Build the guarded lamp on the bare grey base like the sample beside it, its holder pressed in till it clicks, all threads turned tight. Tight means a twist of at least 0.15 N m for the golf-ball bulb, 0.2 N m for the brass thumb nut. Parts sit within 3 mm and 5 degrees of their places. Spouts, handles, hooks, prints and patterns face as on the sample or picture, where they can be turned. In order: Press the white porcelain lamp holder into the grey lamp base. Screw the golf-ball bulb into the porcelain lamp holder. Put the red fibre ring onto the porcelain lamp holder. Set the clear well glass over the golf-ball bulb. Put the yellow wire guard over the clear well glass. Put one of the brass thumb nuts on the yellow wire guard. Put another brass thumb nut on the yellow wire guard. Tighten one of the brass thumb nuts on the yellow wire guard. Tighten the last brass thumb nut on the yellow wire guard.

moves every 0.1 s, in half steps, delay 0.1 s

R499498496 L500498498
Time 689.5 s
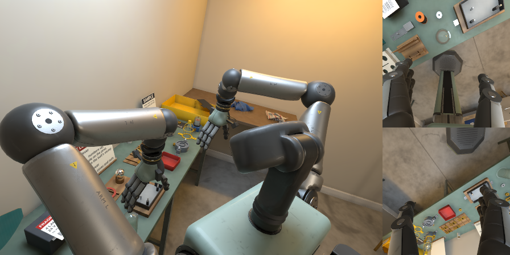C527 R545618458499600500423499437126t500425645i523574647m500574647r477574647e613545423 L486641388499600500577501564126t500576645i523426647m500426647r477426647e447553326

R499494496 L500494498
R500486498e496486503 L499486496e500488502
R502472498e496472503 L501472496e498474502
R501460496e496462503 L501460496e498462502
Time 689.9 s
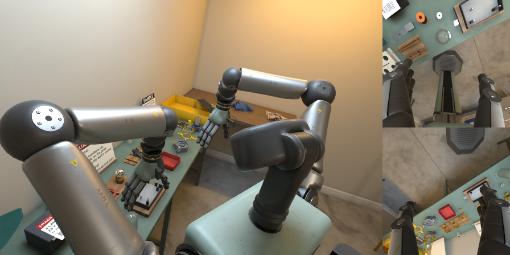C527 R545616458499600500423499437126t500425645i523574647m500574647r477574647e613543423 L486639388499600499577501564126t500576645i523426647m500426647r477426647e447552326

R501450496e494456499 L501452496e502458500
R499448496e491456497 L499450496e502456500
R499450496e494456499 L500450498e502458500
R500456498e494458501 L500456498e500460502
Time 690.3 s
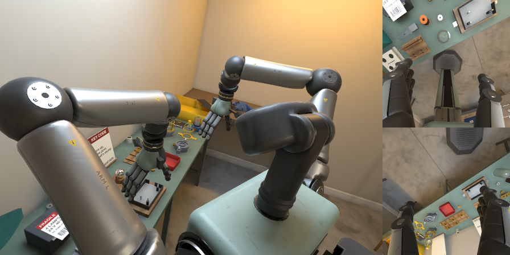C527 R545606458499600500423499436126t500425645i523574647m500574647r477574647e613534423 L486628388499600499577501564126t500576645i523426647m500426647r477426647e447543326

R500458498e494460501 L500460498e500460502
R501462496e496462503 L500464498e498464502
R501462496e496462503 L501462496e498464502
R500460498e496462503 L501460496e498462502
